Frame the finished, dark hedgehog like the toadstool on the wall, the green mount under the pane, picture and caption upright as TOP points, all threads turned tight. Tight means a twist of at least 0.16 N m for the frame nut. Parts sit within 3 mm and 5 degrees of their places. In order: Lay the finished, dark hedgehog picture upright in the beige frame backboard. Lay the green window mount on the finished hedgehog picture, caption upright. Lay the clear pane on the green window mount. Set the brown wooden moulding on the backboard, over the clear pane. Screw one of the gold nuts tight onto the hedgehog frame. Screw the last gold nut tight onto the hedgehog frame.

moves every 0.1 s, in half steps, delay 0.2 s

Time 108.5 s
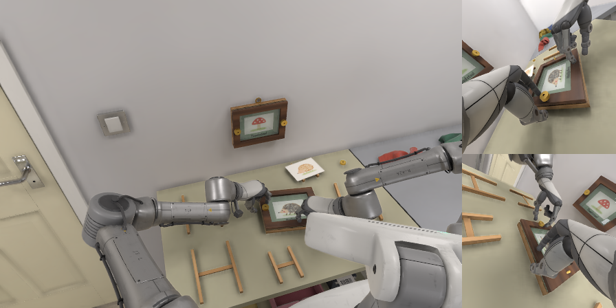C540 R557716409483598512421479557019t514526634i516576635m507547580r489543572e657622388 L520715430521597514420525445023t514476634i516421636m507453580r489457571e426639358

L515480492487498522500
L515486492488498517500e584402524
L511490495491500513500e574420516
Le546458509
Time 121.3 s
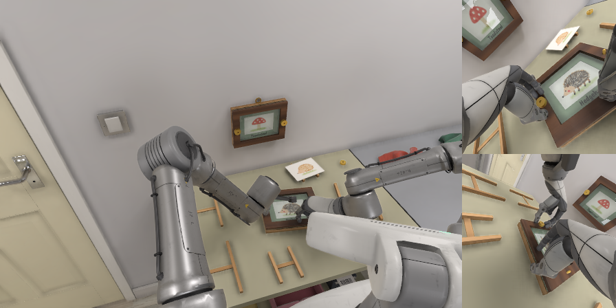C540 R557715409483598512421479557020t514526634i516576635m507547580r489543572e657622388 L524714428500600502497502400035t514475634i526424635m507423635r489456571e465603371

hold
L498498500
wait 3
L500500500500498500500t501496500i500502501m500503501
Lt501492500i500506501m500506501
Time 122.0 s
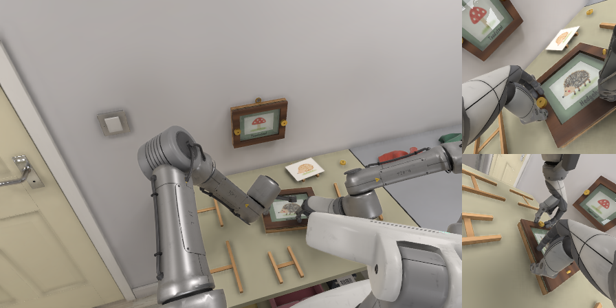C540 R557715409483598512421479557020t514526634i516576635m507547580r489543572e657622388 L524714428500600502497502400035t514475634i526424635m507423635r489456571e465603371

Lt502490500i500509500m500509500
Lt502490500i500510500m500510500
Lt501496500m500506500
Lt500498499i500502499m500502499
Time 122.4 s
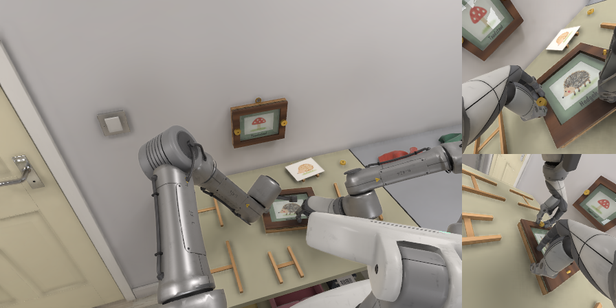C540 R557715409483598512421479557020t514526634i516576635m507547580r489543572e657622388 L524714428500600502498502400020t516467635i526431636m507430636r489456571e465603371

Lt501486495i498506497m500507496r500500499
L498502499500504500500t503474490i497512495m499512494r500500497
L498500499500512500500t504466485i497516494m499516492
L498500500500522500500t503470488i498515495m499515494r500500497
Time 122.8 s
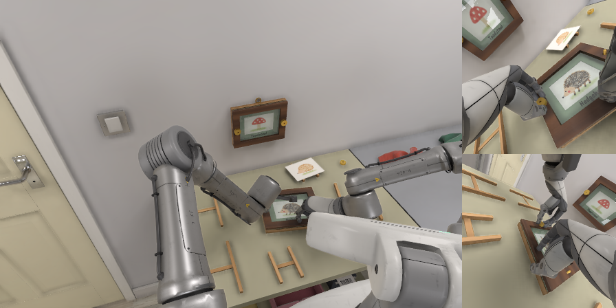C540 R557715409483598512421479557020t514526634i516576635m507547580r489543572e657622388 L524714428500600502497502400016t516465634i526434635m507432635r489456570e465603371

L498500500500536500500t502477492i498512496m500512495r500500497
L496500501500546498500t502475491m500512495r500500497
L498500500500552498500t503472488i497513495m500513494r500499497
L498500500500552498500t503468486i497515494m500515493r500499497
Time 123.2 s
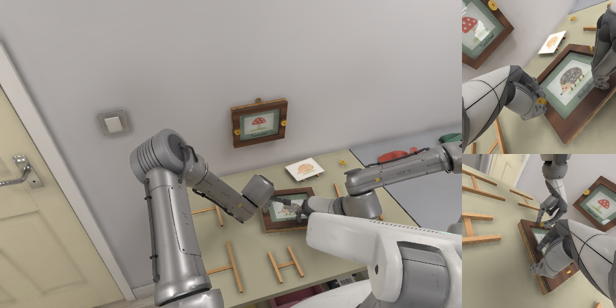C540 R557715409483598512421479557020t514526634i516576635m507547580r489543572e657622388 L524714428500600502476502403014t516464634i526435635m506433635r489456566e461605370

Ri500498500 L496500501500552500500t503467486i497516494r500499497
L495500503500550500500t503467486r500499497
L493498504500530498500t503468486i498512496m500518492
L493498506501510498500t503468486i498510496r500499499
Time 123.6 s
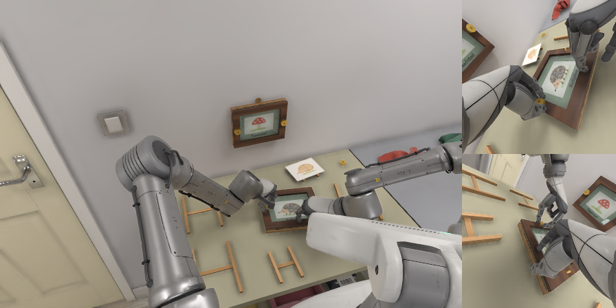C540 R557716409483598512421479557020t514526634i516576635m507547580r489543572e657622388 L524714427501600502441502419012t516464634i525438634m505432635r489455562e453608368

Ri501496500 Lt502469486i498511496m501519491r500499499
Lt502469487
L495500505500504500500t502470487i498510496
L495500503500518500500t502471487m499517492
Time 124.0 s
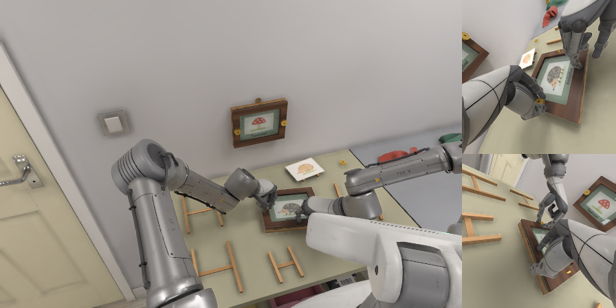C540 R557716409483598512421479557020t514526634i516577635m507547580r489543572e657622388 L524714428502600502434503425012t516463634i526438634m506431636r489454560e450609368

L495500503500534500500t502471488i498509497
Ri501495501 L495500505500540500500t501472489i498508497m499518492
L495498505500538500500t501472489
L495498505500524500500t501473489
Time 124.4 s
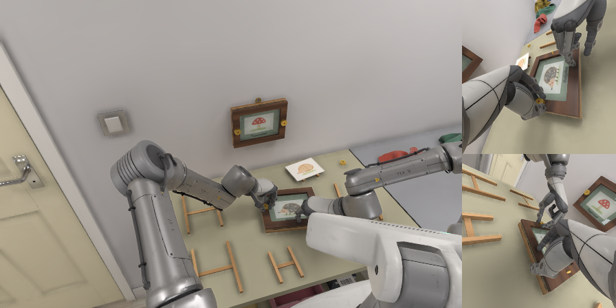C540 R557716409483598512421479557020t514526634i516577635m507547580r489543572e657622388 L524714427502600502422503437012t516463634i526439634m506431636r489454560e450610368

Ri501495500 L497500505500510500500t501473489
Lt501474489
Lt501473489
Ri501495499 Lt500480493i498506498m500514494
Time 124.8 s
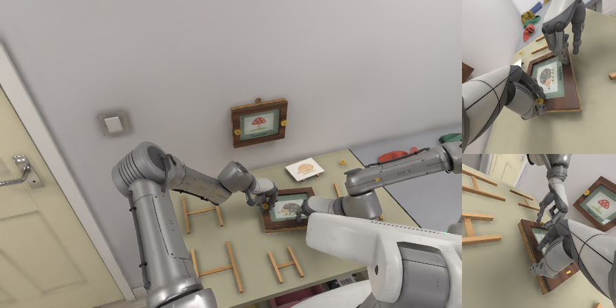C540 R557715409483598512421479557020t514526634i516576636m507547580r489543572e657622388 L524714427502600501414503449012t516463634i526438634m506431636r489454560e450611368

L496500507t500493498i499502499m500505498
Lt500501500i500499500m501500500
L496500507m500499500
Ri501494500 L498498507m500499500
L497494505t500499500i500501500m500499500
L499488502t500501499i500499499m500497500
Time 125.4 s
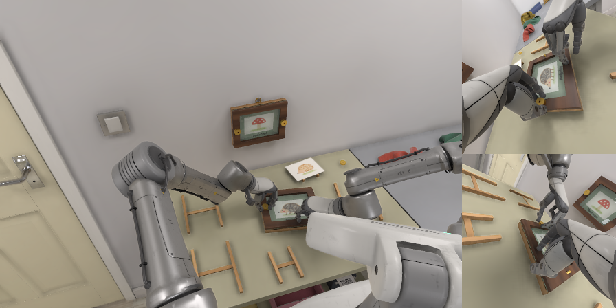C540 R557716409483598512421479557020t514526634i516576635m507547580r489543572e657622388 L523714428502600501414503449017t516466634i527435635m506430636r489454560e450612368

L499480502t499506499i499494499m500494500r500501503
L499474502t498510499i499489499m501492499r500501506
L500474500i499489500r500501507
L500476498t499504501i500494501r500501506
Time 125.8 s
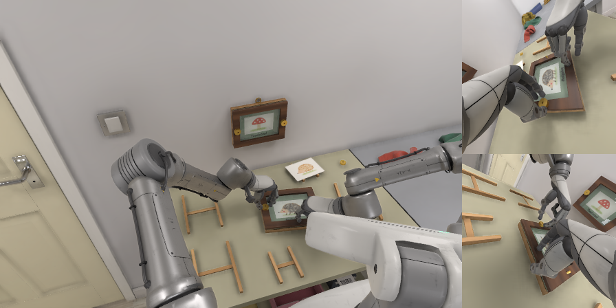C540 R557716410483598512421479557020t514526634i516576635m507547580r489543572e657622388 L523711429502600501414503449026t515470634i526431634m506425636r489454562e450609368

L500486498i500498501m500501500r500501505
Lr500501503
L498500500r500501502
Ri502494500
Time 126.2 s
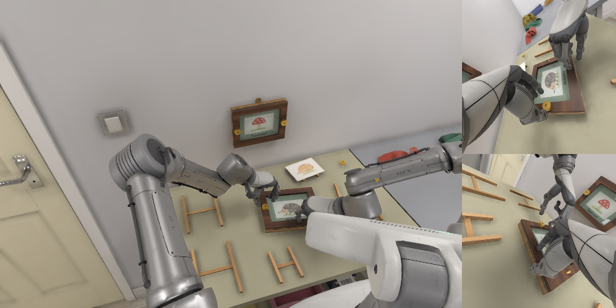C540 R557716409483598512421479557020t514526634i516576635m507547580r489543572e657622388 L523707428502600502414503449038t514476634i526422635m507422635r489456570e451605367

R501522498
R501510498
R501496496
R501474496i500493499
R501452496
